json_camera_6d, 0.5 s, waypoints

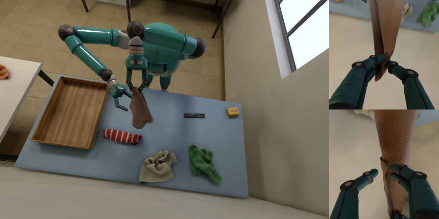R -198 -15 845, 59 79 -15, 79 -53 30, 26, tips 0 -22 145, 12 20 146, -12 21 147. L -119 -81 652, -3 96 27, 99 0 11, 0, tips 0 6 146, 12 -5 147, -12 -4 147. Base. Camera 1117, 10 -37 -92
{"right": {"position": [-0.198, -0.015, 0.845], "rotation": [-0.159, 0.295, 0.942, 0.791, -0.533, 0.300], "gripper": 0.026, "thumb": [0.000, -0.022, 0.145], "index": [0.012, 0.020, 0.146], "middle": [-0.012, 0.021, 0.147]}, "left": {"position": [-0.119, -0.081, 0.652], "rotation": [-0.104, -0.267, 0.958, 0.994, 0.002, 0.109], "gripper": 0.000, "thumb": [0.000, 0.006, 0.146], "index": [0.012, -0.005, 0.147], "middle": [-0.012, -0.004, 0.147]}, "base": [0.000, 0.000, 0.000]}

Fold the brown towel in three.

{"right": {"position": [-0.190, -0.003, 0.839], "rotation": [-0.159, 0.295, 0.942, 0.791, -0.533, 0.300], "gripper": 0.026, "thumb": [0.000, -0.023, 0.145], "index": [0.012, 0.021, 0.146], "middle": [-0.012, 0.020, 0.146]}, "left": {"position": [-0.119, -0.082, 0.652], "rotation": [-0.104, -0.266, 0.958, 0.994, 0.002, 0.109], "gripper": 0.000, "thumb": [0.000, -0.020, 0.129], "index": [0.012, 0.017, 0.135], "middle": [-0.012, 0.017, 0.136]}, "base": [0.000, 0.000, 0.000]}
